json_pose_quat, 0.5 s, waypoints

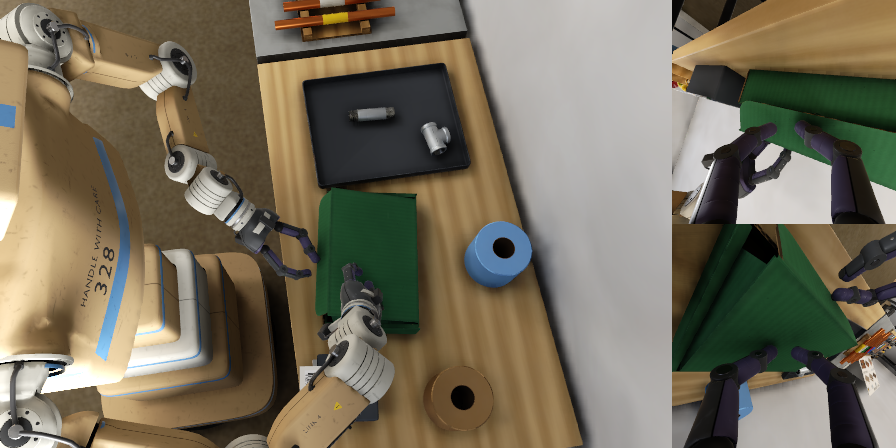R 496 -76 118, 18 58 -80, -48 76 44, 15, tips 0 -16 146, 0 16 146. L 397 -24 89, 69 -59 -42, 50 81 -30, 20, tips 0 21 147, 0 -16 146. Base. Camera 393 -334 1181, 6 33 -94, 99 -15 1
{"right": {"position": [0.496, -0.076, 0.118], "rotation": [0.162, -0.214, 0.923, 0.274], "gripper": 0.015, "thumb": [0.000, -0.016, 0.146], "index": [0.000, 0.016, 0.146]}, "left": {"position": [0.397, -0.024, 0.089], "rotation": [0.466, 0.152, 0.829, -0.269], "gripper": 0.020, "thumb": [0.000, 0.021, 0.147], "index": [0.000, -0.016, 0.146]}, "base": [0.000, 0.000, 0.000]}

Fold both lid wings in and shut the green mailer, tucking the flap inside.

{"right": {"position": [0.492, -0.078, 0.106], "rotation": [0.161, -0.215, 0.924, 0.274], "thumb": [0.000, -0.017, 0.145], "index": [0.000, 0.017, 0.146]}, "left": {"position": [0.393, -0.023, 0.083], "gripper": 0.017, "thumb": [0.000, 0.017, 0.146], "index": [0.000, -0.017, 0.147]}}
